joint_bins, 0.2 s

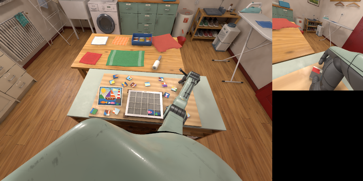R joints -12 41 53 4 -53 25, 839 208 36, 4 34 -94, 99 -14 -1, 28, tips 22 24 128, 22 89 131, 8 52 90, -13 49 79. Torso joints 627. Base. Head 46 55. Camera 80 52 796, 39 41 -82, 72 -69 0

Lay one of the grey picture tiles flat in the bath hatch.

128 128 128 128 128 128 61 128 128 128 128 128 128 128 128 128 128 128 128 128 128 128 128 128 128
